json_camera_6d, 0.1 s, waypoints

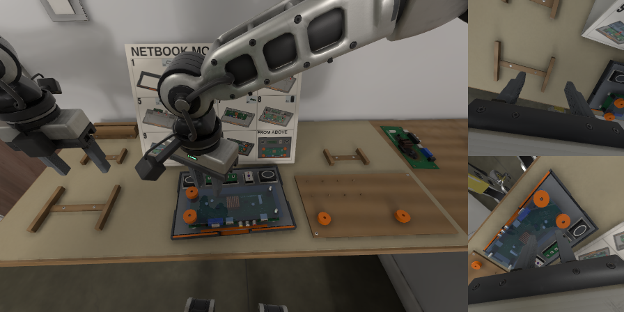R -52 59 374, 0 68 73, -89 -33 31, 33. L -305 23 376, 0 68 73, 100 -6 6, 70. Base. Head 4 47. Camera 1255, 0 -68 -73
{"right": {"position": [-0.052, 0.059, 0.374], "rotation": [-0.456, 0.653, -0.605, -0.890, -0.335, 0.310], "gripper": 0.033}, "left": {"position": [-0.305, 0.023, 0.376], "rotation": [-0.083, -0.730, 0.679, 0.997, -0.060, 0.057], "gripper": 0.070}, "base": [0.000, 0.000, 0.000], "head": [0.066, 0.821]}

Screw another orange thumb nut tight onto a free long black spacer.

{"right": {"position": [0.048, 0.066, 0.367], "rotation": [0.132, 0.729, -0.672, -0.991, 0.096, -0.091], "gripper": 0.033}, "left": {"position": [-0.305, 0.023, 0.376], "rotation": [-0.083, -0.732, 0.676, 0.997, -0.059, 0.058], "gripper": 0.070}, "base": [0.000, 0.000, 0.000], "head": [0.061, 0.821]}
